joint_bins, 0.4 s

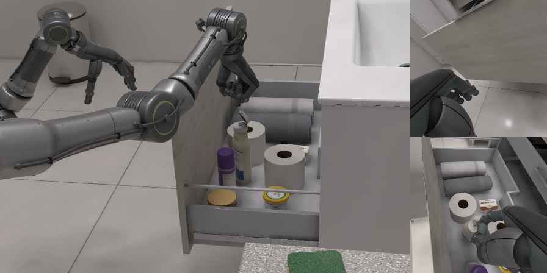R joints 75 -3 42 17 -95 26, 796 44 274, -41 18 -90, 91 8 -40, 0, tips 39 93 113, 35 131 144, 6 48 76, -12 45 70, -26 44 65. L joints 31 32 121 30 -110 24, 623 338 259, 0 0 -100, -100 0 0, 114, tips 18 13 147, 25 -124 148, 5 -124 149, -15 -125 145, -33 -123 122. Torso joints 385. Camera -63 -1275 1062, 45 75 -49, 83 -55 -7

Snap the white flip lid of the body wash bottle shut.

118 128 126 136 141 111 0 128 128 128 128 128 128 128 128 128 128 128 128 128 128 128 128 128 128 128 128 128 255 128 128 128 128 128 128 128 128 128 128 128 128 128 128 128 128
